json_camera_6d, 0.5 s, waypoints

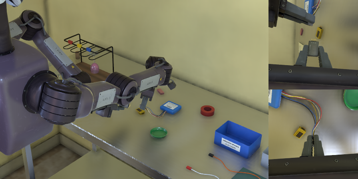R 37 68 1869, -23 79 57, -17 55 -82, 4. L -50 60 1862, 63 9 78, -28 95 12, 24. Camera 1067, -1 -86 -50
{"right": {"position": [0.037, 0.068, 1.869], "rotation": [0.959, 0.284, -0.004, -0.166, 0.548, -0.820], "gripper": 0.004}, "left": {"position": [-0.050, 0.060, 1.862], "rotation": [0.727, 0.296, -0.620, -0.284, 0.951, 0.120], "gripper": 0.024}}

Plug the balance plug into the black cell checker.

{"right": {"position": [0.023, 0.059, 1.875], "rotation": [0.944, 0.244, 0.222, 0.032, 0.601, -0.799], "gripper": 0.000}, "left": {"position": [-0.041, 0.058, 1.852], "rotation": [0.710, 0.564, -0.421, -0.328, 0.795, 0.511], "gripper": 0.000}}
